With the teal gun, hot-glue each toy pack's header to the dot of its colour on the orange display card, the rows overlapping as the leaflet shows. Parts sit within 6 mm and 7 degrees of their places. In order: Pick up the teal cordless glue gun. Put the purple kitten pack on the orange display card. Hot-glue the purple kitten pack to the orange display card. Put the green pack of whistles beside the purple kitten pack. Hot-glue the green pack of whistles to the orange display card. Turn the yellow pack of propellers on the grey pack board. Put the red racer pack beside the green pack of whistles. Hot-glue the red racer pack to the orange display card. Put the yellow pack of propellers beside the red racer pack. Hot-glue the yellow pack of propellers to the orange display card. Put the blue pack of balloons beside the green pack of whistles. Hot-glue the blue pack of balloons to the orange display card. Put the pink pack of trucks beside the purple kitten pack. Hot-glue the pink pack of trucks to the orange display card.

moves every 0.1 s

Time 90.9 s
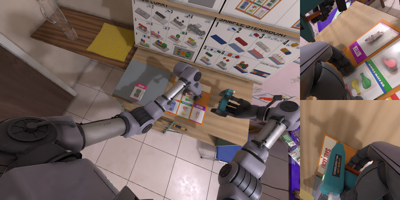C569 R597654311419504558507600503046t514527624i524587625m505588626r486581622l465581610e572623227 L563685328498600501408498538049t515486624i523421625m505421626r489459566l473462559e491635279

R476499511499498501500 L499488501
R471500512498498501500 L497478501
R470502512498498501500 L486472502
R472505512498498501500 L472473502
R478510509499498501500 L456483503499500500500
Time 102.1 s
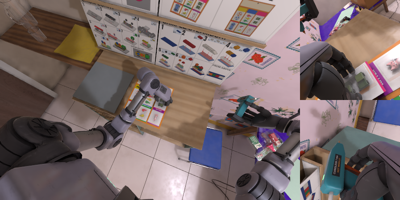C569 R619653302430504572507600502047t514527624i524589626m505590625r486583622l464584609e582619220 L519683317500600498408501538037t515480624i523428625m505428625r488458556l472460551e456655266

hold
hold
L499503500500501500500
L499507499
L499508499
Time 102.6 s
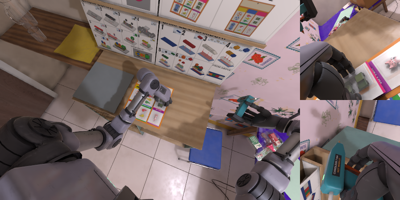C569 R619653302430504572507600502047t514527624i524589626m505590625r486583622l464584609e582619220 L518684317500600498408501539037t514480624i523428625m505428626r488457555l472460551e455655265

L499506500
L500503501
hold
L501500500
hold
R499499500 Lt501489498i500506499m500506499
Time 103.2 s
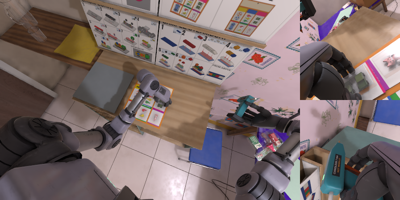C569 R619653302430504572507600502047t514527624i524589626m505590625r486583622l464584609e582619220 L518686317500600498408501539037t514480624i523428625m505428626r488457555l472460551e455655265

R494500499503498499500 Lt500496500i500502500m500502500
R487500499506496498500 Lt500501500i500499500m500499500
R480501498509495497500
R475501498512494497500 L500499500i500499500m500499500
R471502496514492497500 Lt500501500i500499500m500499500
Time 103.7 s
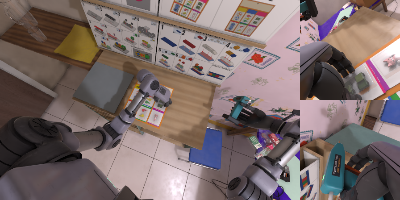C569 R612653301426499567511598514047t514527624i524589626m505590625r486583622l464584609e577627215 L518686317500600498408501539041t514482624i523427625m505426626r488457555l472460551e455655265

R468501496516491496500 L500497500t500503500i500497500m500497500
R468500497516491495500 L500488500t501505500i500495500m500495500r500501503l500501502
R467501497516491495500 L497478502500501500500t501503500r500503506l500501504
R467501497516491496500 L488471506500502501500t501500500r500503506l500501504
R467501497516491496500 L477470511500502501500m500499499r500502506l500501505
